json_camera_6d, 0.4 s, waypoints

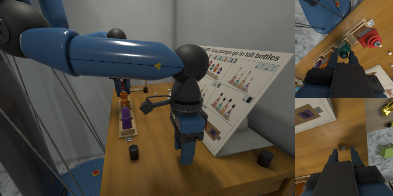R 92 139 363, 6 91 40, 8 39 -91, 41. L -105 -23 629, 5 91 40, 64 -34 69, 35. Base. Camera 315, -5 -92 -40
{"right": {"position": [0.092, 0.139, 0.363], "rotation": [0.995, -0.087, 0.055, 0.085, 0.395, -0.915], "gripper": 0.041}, "left": {"position": [-0.105, -0.023, 0.629], "rotation": [-0.768, -0.218, 0.602, 0.638, -0.342, 0.690], "gripper": 0.035}, "base": [0.000, 0.000, 0.000]}

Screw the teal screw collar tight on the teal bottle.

{"right": {"position": [0.092, 0.139, 0.363], "rotation": [0.995, -0.087, 0.055, 0.085, 0.395, -0.915], "gripper": 0.041}, "left": {"position": [-0.106, -0.022, 0.630], "rotation": [-0.806, -0.197, 0.558, 0.589, -0.352, 0.727], "gripper": 0.000}, "base": [0.000, 0.000, 0.000]}
